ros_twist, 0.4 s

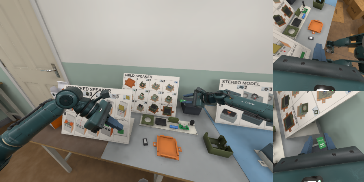R 679 -311 126, 66 52 -55, 73 -24 64, 40. L 360 91 196, 3 -71 -71, -100 0 -5, 0. Base. Camera 120 6 514, 86 5 -51, 6 -100 0

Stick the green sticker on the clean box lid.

right_twist: {linear: {x: 0.011, y: 0.000, z: -0.005}, angular: {x: 0.00, y: 0.01, z: 0.01}}
right_gripper: {position: 0.040}
left_twist: {linear: {x: 0.000, y: 0.000, z: 0.000}, angular: {x: 0.00, y: 0.00, z: 0.00}}
left_gripper: {position: 0.000}
cmd_vel: {linear: {x: 0.000, y: 0.000}, angular: {z: 0.000}}
